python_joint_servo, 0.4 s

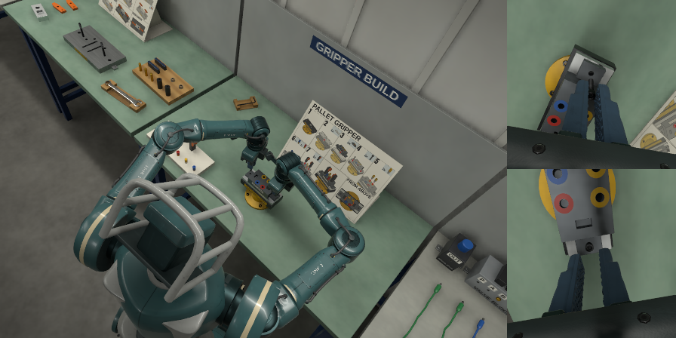R joints 92 29 -91 88 87 -84 -17, 528 -104 140, 13 5 -99, 96 -24 11, 18. L joints 105 3 -117 55 -63 79 131, 573 28 154, 1 1 -100, 100 -8 0, 9. Torso joints 461. Base. Camera -185 -212 1253, 55 17 -82, 44 -89 11
right.servo_j([1.600, 0.502, -1.580, 1.535, 1.512, -1.472, -0.295])
right.gripper.move(0.018)
left.servo_j([1.840, 0.046, -2.037, 0.955, -1.091, 1.380, 2.289])
left.gripper.move(0.009)
torso.move(0.461)
base.move(0.000, 0.000, 0.000)

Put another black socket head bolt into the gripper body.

right.servo_j([1.598, 0.423, -1.590, 1.401, 1.577, -1.568, -0.315])
left.gripper.move(0.000)
